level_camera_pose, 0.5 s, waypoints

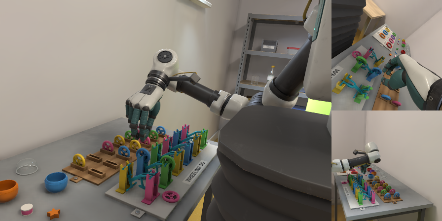R -37 245 633, -7 99 -9, -42 -11 -90, 14, tips 15 33 124, 24 62 125, 6 62 125, -10 42 59, -22 41 53. Base. Camera 359, 3 26 96, 100 -10 0
R491561408493599491458489410014t500500500i500500500m500500500r500500500l500500500 B500500500

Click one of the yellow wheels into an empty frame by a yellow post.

R484569437487599506455500411017t500498501r500499506l500499506
